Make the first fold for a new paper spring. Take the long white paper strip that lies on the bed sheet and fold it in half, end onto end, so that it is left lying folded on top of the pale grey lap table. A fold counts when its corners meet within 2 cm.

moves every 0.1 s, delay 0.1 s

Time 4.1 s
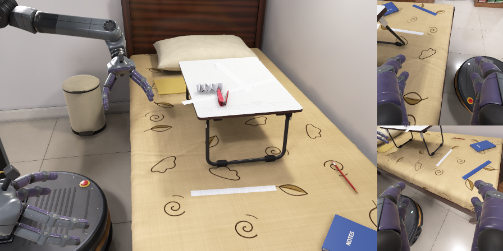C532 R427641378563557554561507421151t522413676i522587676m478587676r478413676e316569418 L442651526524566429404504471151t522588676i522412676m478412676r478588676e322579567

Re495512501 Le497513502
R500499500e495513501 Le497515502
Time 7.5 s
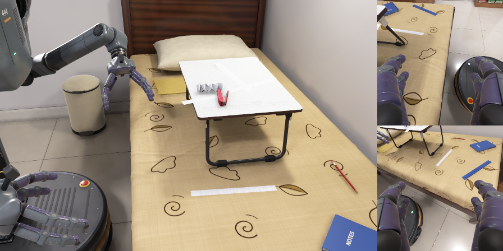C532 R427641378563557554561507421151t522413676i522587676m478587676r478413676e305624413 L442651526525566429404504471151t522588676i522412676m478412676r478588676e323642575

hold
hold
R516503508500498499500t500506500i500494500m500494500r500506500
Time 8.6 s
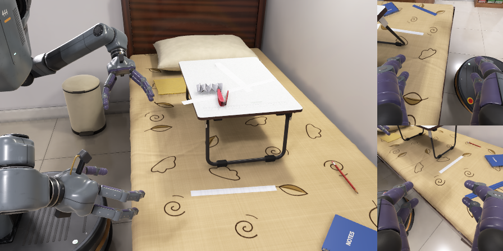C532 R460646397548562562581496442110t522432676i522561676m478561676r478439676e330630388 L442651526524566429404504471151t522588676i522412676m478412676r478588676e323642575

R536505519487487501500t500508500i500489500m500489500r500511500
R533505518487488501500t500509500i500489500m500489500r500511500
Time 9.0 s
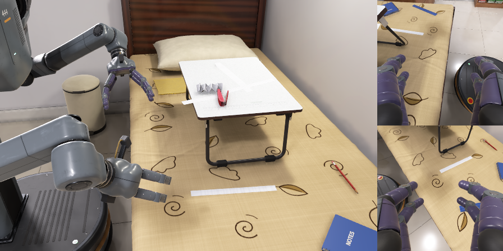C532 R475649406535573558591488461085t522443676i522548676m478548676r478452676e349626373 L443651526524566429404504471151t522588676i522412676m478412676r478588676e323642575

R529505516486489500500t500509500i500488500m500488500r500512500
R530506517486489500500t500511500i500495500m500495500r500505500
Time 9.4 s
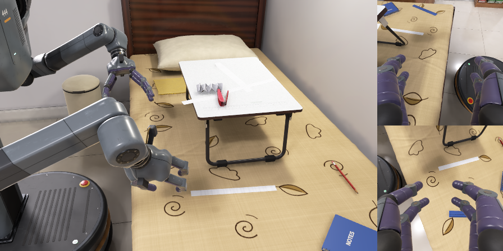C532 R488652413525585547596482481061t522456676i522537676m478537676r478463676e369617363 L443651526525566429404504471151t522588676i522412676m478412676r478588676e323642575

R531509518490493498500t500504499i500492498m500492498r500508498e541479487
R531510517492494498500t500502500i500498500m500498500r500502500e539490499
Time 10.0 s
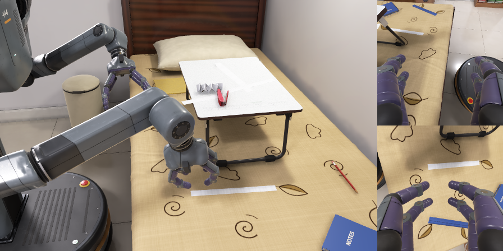C532 R507660424523592533597477498034t522471674i522524674m478524674r478476674e391615366 L443651526524566429404504471151t522588676i522412676m478412676r478588676e324642575

R537521522493498498500
R533520520493499498500t500498501
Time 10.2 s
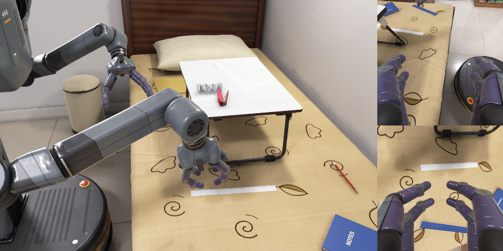C532 R518666430523593528597476502042t522468675i522529675m478529675r478471675e404618376 L443651526524566429404504471151t522588676i522412676m478412676r478588676e323642575

R527517517494499498500
R521514514495499498500
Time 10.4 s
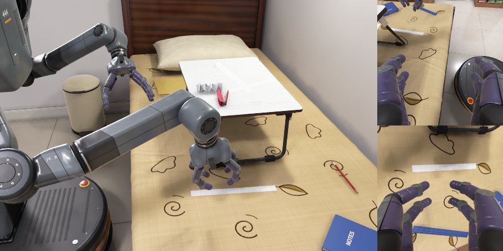C532 R525670434523594524597476504046t522467676i522532676m478532676r478468676e410620382 L443651526524566429404504471151t522588676i522412676m478412676r478588676e323642575

R515511510496500498500
R510508507
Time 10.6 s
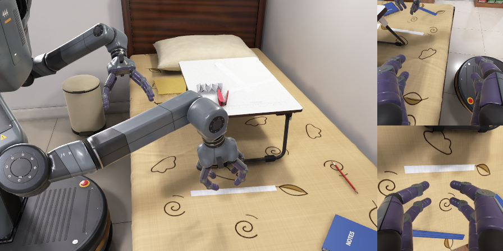C532 R529673437524595520597475506046t522467676i522532676m478532676r478468676e413620386 L443651526524566429404504471151t522588676i522412676m478412676r478588676e323642575

R505504504499500499500
hold
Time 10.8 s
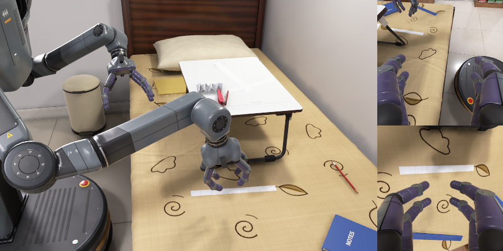C532 R531675438524595519596474506046t522467676i522532676m478532676r478468676e414620387 L443651526524566429404504471151t522588676i522412676m478412676r478588676e323642575

hold
hold
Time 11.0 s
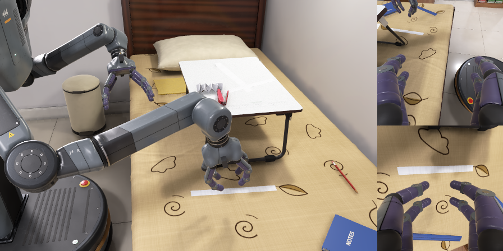C532 R531674438525595519596474506046t522467676i522532676m478532676r478468676e414620387 L442651526524566429404504471151t522588676i522412676m478412676r478588676e323642575

R508513507496500506500
R516525514493500512500
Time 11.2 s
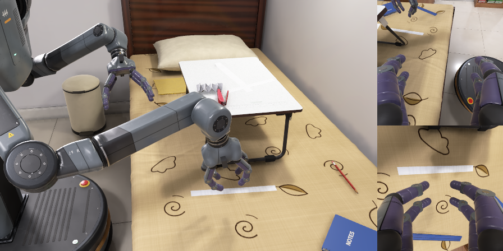C532 R531674438525595519596474506046t522467676i522532676m478532676r478468676e414620387 L442651526524566429404504471151t522588676i522412676m478412676r478588676e323642575

R518529518492500513500
R516528517491500511500e537485545
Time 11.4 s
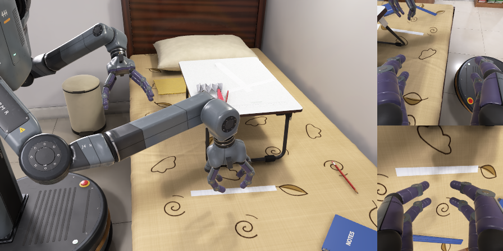C532 R534680441516598514598483507046t522467676i522532676m478532676r478468676e421619396 L442651526525566429404504471151t522588676i522412676m478412676r478588676e323642575

R512526515492500508500e531484541
R509524512493500506500
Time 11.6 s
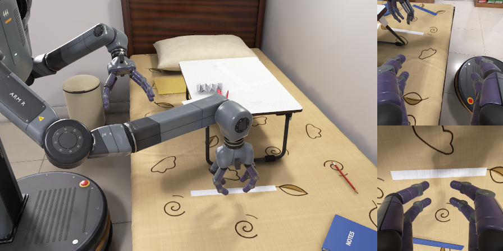C532 R538688445505600506600494508046t522467676i522532676m478532676r478468676e433614411 L443652526524566429404504471151t522588676i522412676m478412676r478588676e324642575

R506521509494500504500
R503515507496500501500
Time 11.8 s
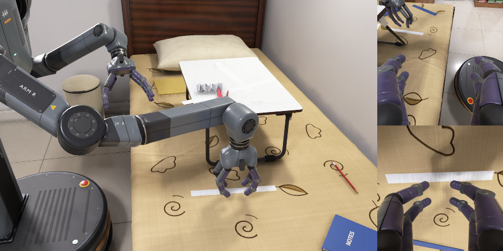C532 R539694447500600501600500508046t522467676i522532676m478532676r478468676e436611419 L442651526524566429404504471151t522588676i522412676m478412676r478588676e323642575

R500508504
hold
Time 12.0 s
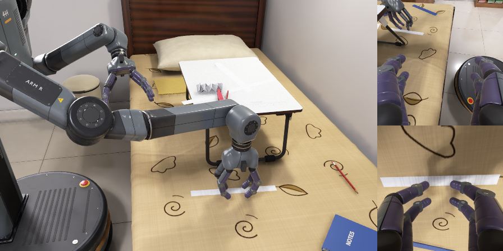C532 R539697448500600499600500508046t522467676i522532676m478532676r478468676e437611421 L443652526524566429404504471151t522588676i522412676m478412676r478588676e323642575

hold
hold
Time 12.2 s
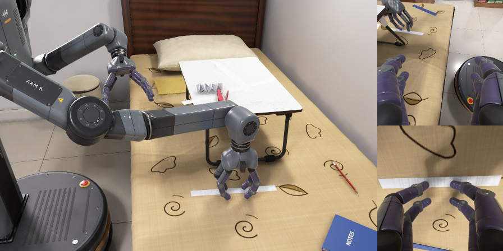C532 R539697448500600499600500508046t522467676i522532676m478532676r478468676e437611421 L442651526524566429404504471151t522588676i522412676m478412676r478588676e323642575

hold
R500501500
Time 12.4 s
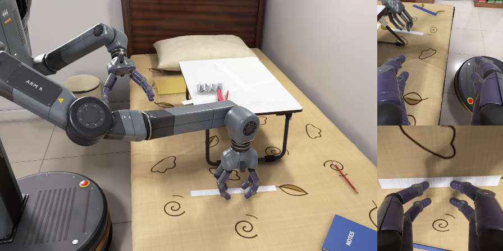C532 R539697449500600499600500508046t522467676i522532676m478532676r478468676e437612421 L443652526524566429404504471151t522588676i522412676m478412676r478588676e323642575

R500503500
R500504500
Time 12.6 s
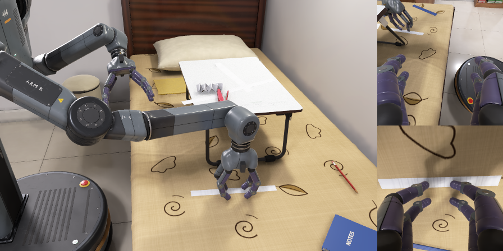C532 R539697449500600499600500508046t522467676i522532676m478532676r478468676e437612421 L442651526524566429404504471151t522588676i522412676m478412676r478588676e323642575

R500505500
R500505500
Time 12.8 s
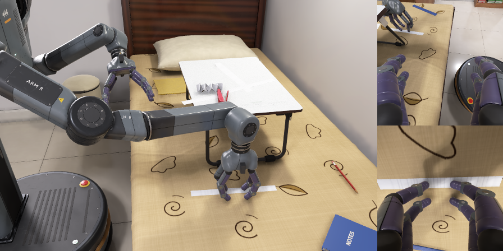C532 R540698449500600499600500508046t522467676i522532676m478532676r478468676e437611422 L442651526524566429404504471151t522588676i522412676m478412676r478588676e323642575

R500500500
Rt500501500i500501500
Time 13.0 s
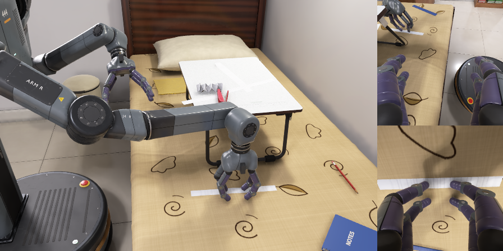C532 R539698449500600499600500508046t522467676i522532676m478532676r478468676e437611422 L442651526524566429404504471151t522588676i522412676m478412676r478588676e323642575

hold
hold
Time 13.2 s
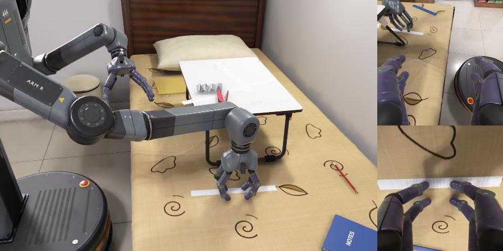C532 R540698449500600499600500508046t522467676i522532676m478532676r478468676e437611422 L442651526524566429404504471151t522588676i522412676m478412676r478588676e323642575

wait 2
Rt500505500i500495500m500495500r500505500
R500501500i500490500
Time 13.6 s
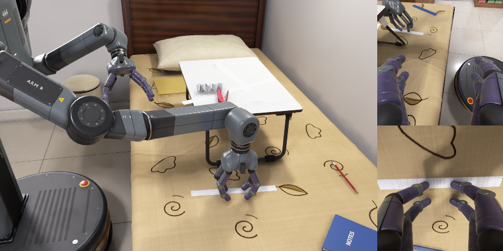C532 R540698449500600499600500508046t522468676i522532676m478532676r478468676e437611422 L442651526524566429404504471151t522588676i522412676m478412676r478588676e323642575

Rt500505500i500496500m500495500r500505500
Rt500506500i500495500m500495500r500505500
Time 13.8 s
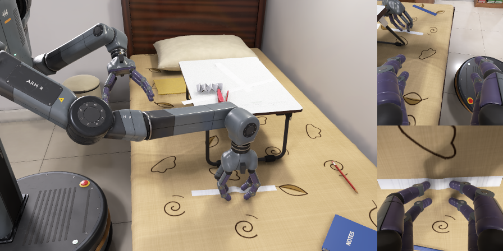C532 R540698449500600499600500508039t522470676i522528676m478529676r478471676e437611422 L442651526524566429404504471151t522588676i522412676m478412676r478588676e323642575

R500501500t500506500i500497500m500495500r500505500
Rt500507497i500490497m500490497r500510497
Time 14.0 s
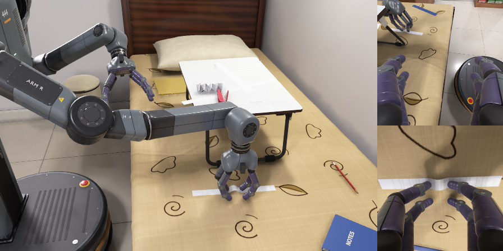C532 R539698449500600499600500508032t522474676i522525676m478525676r478475676e437611422 L442651526524566429404504471151t522588676i522412676m478412676r478588676e323642575

Rt500519492i500472489m500473489r500527489
Rt500525489i500464483m500465483r500535483
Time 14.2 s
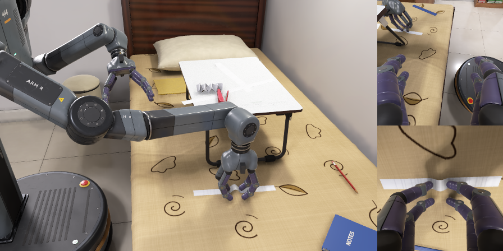C532 R539698449500600499600500508021t522479674i522519674m478519674r478481674e437612422 L442651526524566429404504471151t522588676i522412676m478412676r478588676e323642575

Rt500515495i500478491m500479491r500521491
Rt500506499i500492498m500493498r500507498
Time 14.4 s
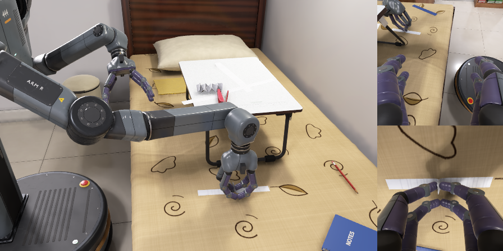C532 R539699449500600499600500508000t522489671i522506669m478507669r478493669e437612422 L443651526524566429404504471151t522588676i522412676m478412676r478588676e323642575

Rt500507499i500491498m500492498r500508498
R500499500t500518492i500476487m500477488r500523488
R500498500t500526486i500466478m500467479r500533479
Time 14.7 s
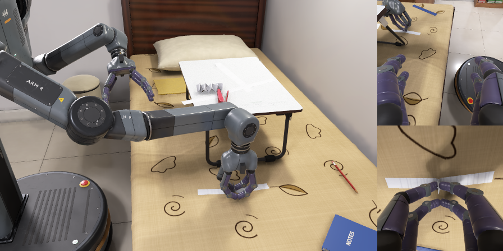C532 R540698449500600499600500508000t522489673i522507671m478507671r478493671e437612422 L443651526524566429404504471151t522588676i522412676m478412676r478588676e323642575

R500496500t500527485i500465477m500466479r500534479
R500495500m500466479r500534479
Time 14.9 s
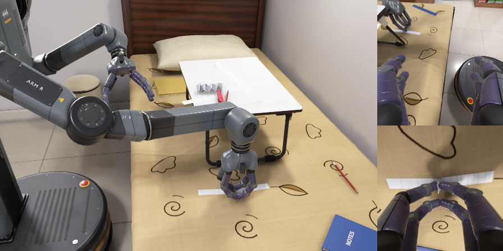C532 R540698449500600499600500508000t522489673i522506671m478506670r478494670e437612421 L443651526524566429404504471151t522588676i522412676m478412676r478588676e323642575

R500494500i500464477
R499493500t500527485m500465478r500535478
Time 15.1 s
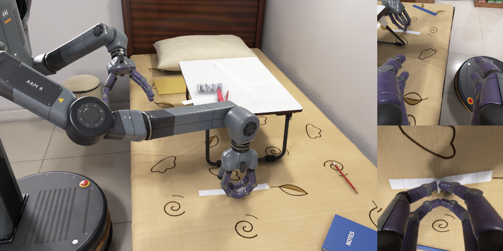C532 R540697449501600499600500508000t522490673i522507671m478506671r478494671e436612421 L443651526524566429404504471151t522588676i522412676m478412676r478588676e323642575

R499490500
R500487500m500465477r500535477
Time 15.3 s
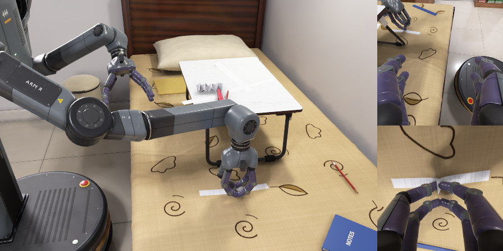C532 R539695449501600499600500508000t522490673i522507671m478506671r478494671e436612419 L443651526524566429404504471151t522588676i522412676m478412676r478588676e323642575

R500483497502500499500t500528484i500463476
R499479494504500496500
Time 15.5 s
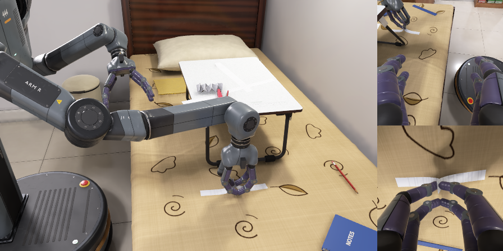C532 R539692449501600499600499508000t522490673i522507672m478506671r478494671e436612417 L443651526524566429404504471151t522588676i522412676m478412676r478588676e323642575

R497473492505500495500
R496468492505500494500
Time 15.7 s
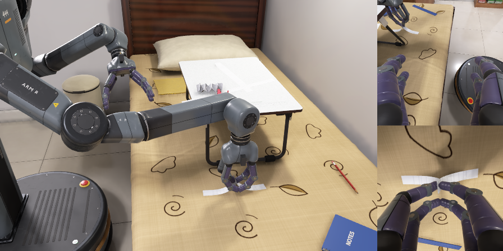C532 R539686447505600503600495508000t522490673i522507672m478506671r478494671e433614410 L443652526524566429404504471151t522588676i522412676m478412676r478588676e324642575

R496463493504500493500
R495461494504500493500
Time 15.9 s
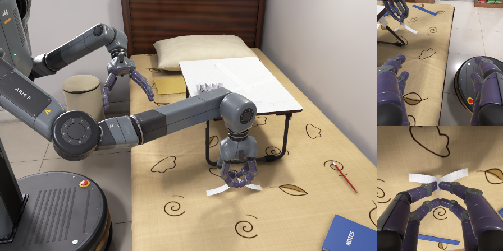C532 R538679445510599506599490508000t522490673i522507672m478506671r478494671e429615403 L443651526524566429404504471151t522588676i522412676m478412676r478588676e324642575

R495459495503500493500e487498474
R495459496502500493500
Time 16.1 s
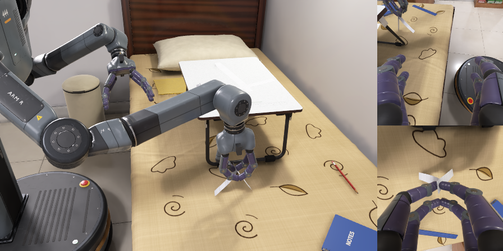C532 R538670444516598509598483508000t522490673i522507672m478506671r478494671e426615397 L443651526524566429404504471151t522588676i522412676m478412676r478588676e324642575

R495460497502500493500
R495466498502501494500
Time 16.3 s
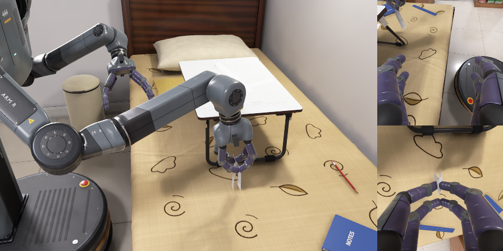C532 R537660443522597510597477507000t522490673i522507672m478506671r478494671e424614393 L443651526524566429404504471151t522588676i522412676m478412676r478588676e323642575

R497480498501501496500m500464477
hold
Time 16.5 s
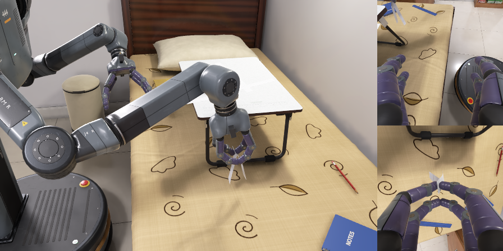C532 R536653443527596511596473506000t522490673i522507672m478506671r478494671e422614390 L442651526524566429404504471151t522588676i522412676m478412676r478588676e323642575

R500501500m500464476r500536476
hold
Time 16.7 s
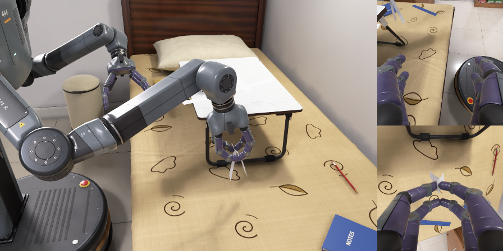C532 R536653443527596511596472506000t522490673i522507672m478506672r478494671e422614390 L442651526524566429404504471151t522588676i522412676m478412676r478588676e323642575

hold
hold
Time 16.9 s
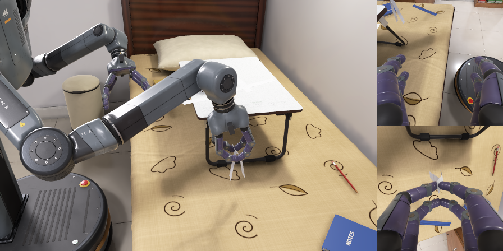C532 R536653443527596511596473506000t522490673i522507672m478506672r478494671e422614391 L443652526524566429404504471151t522588676i522412676m478412676r478588676e323642575

hold
hold
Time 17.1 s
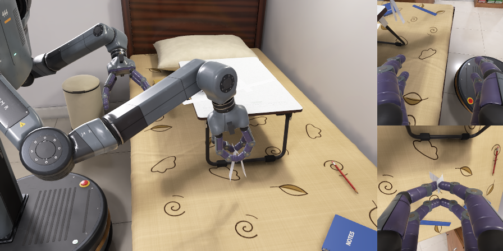C532 R536653443527596511596473506000t522490673i522507672m478506672r478494671e423614391 L442651526524566429404504471151t522588676i522412676m478412676r478588676e323642575

hold
R504480503500499499500
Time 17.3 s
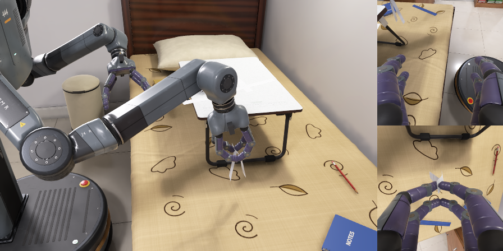C532 R536653443527596511596473506000t522490673i522507672m478506672r478494671e423614391 L443651526524566429404504471151t522588676i522412676m478412676r478588676e323642575

R509460506500498497500
R511452509500498495500
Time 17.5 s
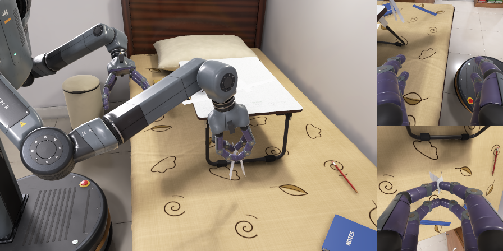C532 R537647444528595512595471507000t522490673i522507672m478506672r478494671e425612391 L443651526524566429404504471151t522588676i522412676m478412676r478588676e323642575

R511453511500497495500
R514452513500497494500
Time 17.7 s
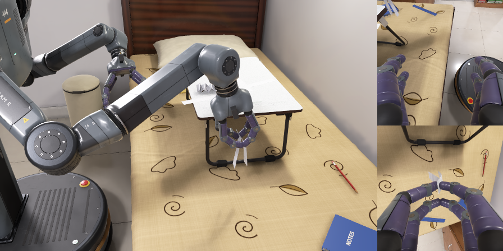C532 R540636446531594512594467509000t522490673i522507672m478506672r478494671e428609393 L442651526524566429404504471151t522588676i522412676m478412676r478588676e323642575

R516454515501497492500
R517457518502496491500
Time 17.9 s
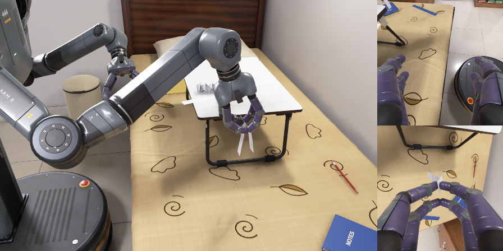C532 R542628448534593513593464510000t522490673i522506672m478506672r478494671e430607394 L442651526524566429404504471151t522588676i522412676m478412676r478588676e323642575

R519458520503495490500e513486507
R522461523503494488500
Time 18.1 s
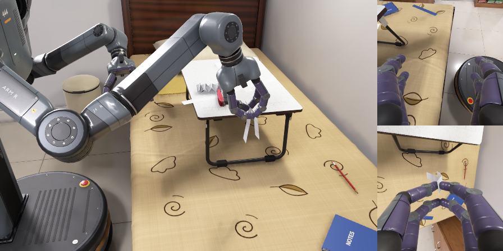C532 R547616454541589517589456513000t522490673i522506672m478506672r478494671e434603397 L442651526524566429404504471151t522588676i522412676m478412676r478588676e323642575

R523465526503494487500
R524471530504494486500
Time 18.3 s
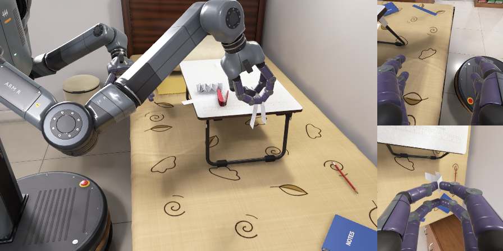C532 R551609458547586520585450516000t522490673i522506671m478506672r478494671e436602398 L442651526524566429404504471151t522588676i522412676m478412676r478588676e323642575

R526475534504494484500
R526481537504494483500
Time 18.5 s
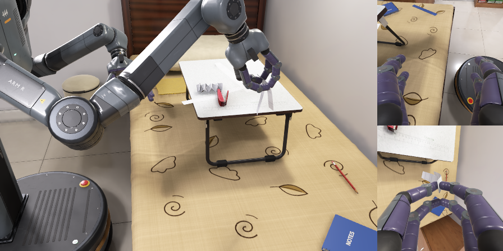C532 R558601467556579526577439518000t522490673i522506671m478506672r478494671e439600403 L442651526524566429404504471151t522588676i522412676m478412676r478588676e323642575

R525486539504494483500i500463476
R524491542504494483500
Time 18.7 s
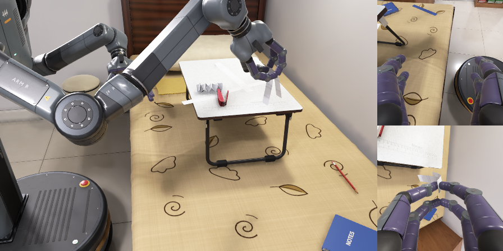C532 R564596476564571531568430520000t522489673i522506671m478506672r478494671e440601407 L442651526524566429404504471151t522588676i522412676m478412676r478588676e323642575

R524495544504494483500
R523502544504495483500
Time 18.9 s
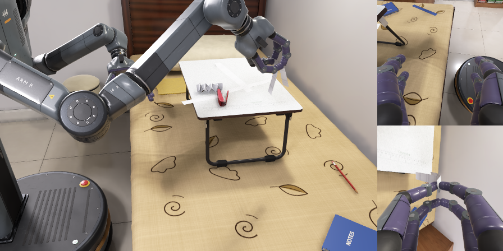C532 R569594485570562536558421520000t522489674i522506671m478506672r478494671e441602412 L442651526524566429404504471151t522588676i522412676m478412676r478588676e323642575

R522507544504496482500
R521515544505497483500
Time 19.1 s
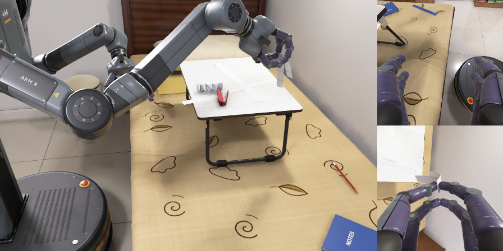C532 R575594495576551540548414520000t522489674i522506671m478506672r478494671e441604418 L443651526524566429404504471151t522588676i522412676m478412676r478588676e323642575

R519523541505498484500
R513534534505499486500
